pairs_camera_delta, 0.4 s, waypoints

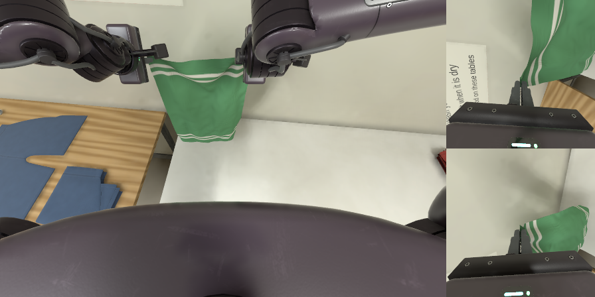R 72 -251 456, 0 -47 88, 0 88 47, 2. L -208 -251 456, 0 -47 88, 0 88 47, 2. Base. Head 0 62. Camera 1625, 0 -47 -88

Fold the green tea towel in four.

R: position x=+0 y=-2 z=-5 rotation rx=+0.1 ry=+0.0 rz=+0.0 grip=-2 | L: position x=+0 y=-2 z=-5 grip=+3
